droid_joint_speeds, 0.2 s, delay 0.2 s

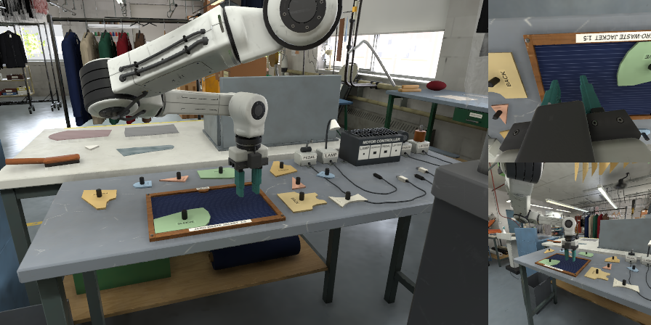R joints -64 72 116 127 -59 -82 104, 595 -18 926, 0 0 -100, -10 100 0, 38. Torso joints 547. Base. Camera -170 281 1295, 88 -33 -33, -35 -94 1

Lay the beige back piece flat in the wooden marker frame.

[0.80, -0.39, -0.32, -0.29, 0.12, -0.31, -0.42, 0.60, -0.002, 0.000, 0.000, 0.00]
